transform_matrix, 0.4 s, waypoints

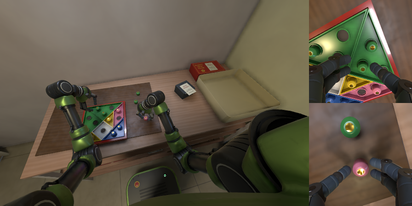R 487 -54 36, 0 0 -100, -39 -92 0, 33, tips 0 -25 145, 12 24 147, -12 25 147. L 609 271 120, 0 0 -100, 82 -57 0, 33, tips 0 25 146, 12 -25 146, -12 -25 147. Base. Camera 105 -18 714, 58 -15 -80, -25 -97 0
right matrix: 0.922 -0.388 0.000 0.487 -0.388 -0.922 -0.002 -0.054 0.001 0.002 -1.000 0.036; gripper: 0.033; thumb: 0.000 -0.025 0.145; index: 0.012 0.024 0.147; middle: -0.012 0.025 0.147
left matrix: 0.569 0.823 -0.003 0.609 0.823 -0.569 -0.001 0.271 -0.002 -0.002 -1.000 0.120; gripper: 0.033; thumb: 0.000 0.025 0.146; index: 0.012 -0.025 0.146; middle: -0.012 -0.025 0.147
base: 0.000 0.000 0.000

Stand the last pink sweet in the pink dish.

right matrix: 0.928 -0.371 0.000 0.488 -0.371 -0.928 -0.002 -0.054 0.001 0.002 -1.000 0.036; gripper: 0.023; thumb: 0.000 -0.021 0.145; index: 0.012 0.020 0.147; middle: -0.012 0.020 0.147
